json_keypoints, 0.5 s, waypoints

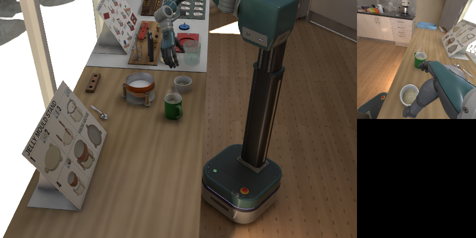R 293 -257 167, -24 45 -86, 87 50 2, 96, tips 15 -20 119, 21 114 120, 4 114 121, -13 115 117, -28 112 97. Base. Camera 1513 923 1168, -56 -54 -63, -70 71 2
{"arm": {"points": [321.3, -311.2, 270.5, 242.6, -286.0, 166.0, 343.3, -228.6, 168.3], "thumb": [15.1, -19.8, 118.6], "index": [21.3, 113.5, 119.6], "middle": [3.9, 113.9, 121.0], "ring": [-12.5, 114.9, 117.2], "little": [-27.7, 111.9, 96.6]}, "base": [0.0, 0.0, 0.000]}

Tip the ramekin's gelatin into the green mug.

{"arm": {"points": [349.6, -290.0, 186.3, 263.9, -295.5, 84.3, 336.7, -205.2, 84.2], "thumb": [15.4, -19.7, 118.0], "index": [21.2, 113.7, 119.5], "middle": [3.9, 114.1, 120.9], "ring": [-12.6, 114.8, 117.3], "little": [-27.6, 111.9, 96.5]}, "base": [0.0, -0.1, 0.000]}
